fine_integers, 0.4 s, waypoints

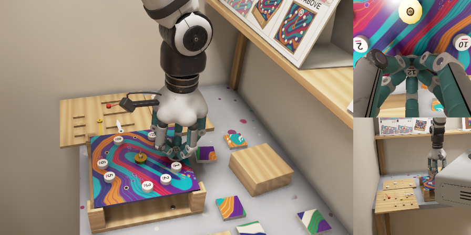R 392 -357 88, 0 0 -100, 94 -34 0, 16, tips 0 -19 145, 16 -5 146, 9 12 146, -9 12 146, -16 -5 146. Base. Camera -54 -497 510, 77 25 -59, 35 -94 5
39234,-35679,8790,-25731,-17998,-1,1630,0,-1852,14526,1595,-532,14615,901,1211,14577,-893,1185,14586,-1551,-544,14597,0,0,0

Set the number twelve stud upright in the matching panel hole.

39277,-35660,8030,-25926,-17699,6,165,0,-1803,14486,1083,-169,14315,646,903,14364,-623,866,14368,-1038,-271,14306,7,4,0
